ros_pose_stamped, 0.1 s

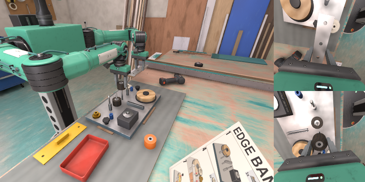R 474 83 947, 0 0 -100, -100 0 0, 51. L 473 320 968, 0 0 -100, -100 0 0, 43. Base. Camera 891 -487 1317, -41 75 -51, 88 48 -1
right_pose: {position: {x: 0.4738, y: 0.0835, z: 0.9469}, orientation: {x: 0.706, y: -0.709, z: 0.000, w: 0.000}}
right_gripper: {position: 0.0512}
left_pose: {position: {x: 0.4732, y: 0.3200, z: 0.9676}, orientation: {x: 0.707, y: -0.707, z: -0.001, w: 0.001}}
left_gripper: {position: 0.0434}
base: {forward: 0.0000, left: 0.0000, turn_left: 0.000}

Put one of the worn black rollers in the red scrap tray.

right_pose: {position: {x: 0.4801, y: 0.0577, z: 0.9699}, orientation: {x: 0.706, y: -0.709, z: -0.001, w: 0.001}}
right_gripper: {position: 0.0413}
left_pose: {position: {x: 0.4733, y: 0.3197, z: 0.9683}, orientation: {x: 0.707, y: -0.707, z: -0.001, w: 0.001}}
left_gripper: {position: 0.0335}
